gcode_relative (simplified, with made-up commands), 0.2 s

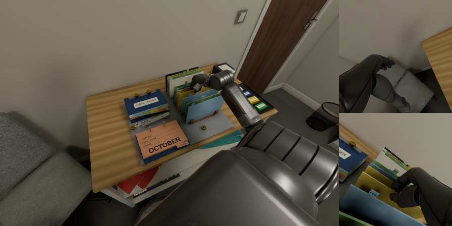R 430 -524 156, 23 -6 -97, 94 -24 24, 0, tips 15 41 124, 24 53 126, 6 54 125, -10 40 62, -21 39 56. L 524 172 441, 0 0 -100, -100 0 0, 96, tips 15 12 123, 21 -106 124, 4 -106 125, -13 -107 122, -28 -104 102. Base. Head -38 50. Camera 53 -49 663, 50 -40 -77, -62 -79 0

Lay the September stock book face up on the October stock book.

T1 G91 G1 X0.8 Y-0.4 Z17.3
T1 M100 (ring) 0.1 -0.1 -1.8
T1 M100 (little) -0.1 0.2 -0.9
